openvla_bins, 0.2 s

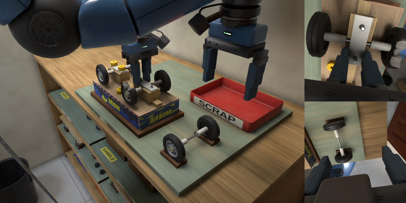R 158 -38 484, 3 85 52, 60 40 -69, 94. L -33 -68 712, 3 86 52, -80 33 -50, 26. Base. Camera 1248, -3 -86 -52

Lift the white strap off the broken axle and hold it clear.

128 128 128 128 128 128 255 128 128 128 128 128 128 0 128 128 128
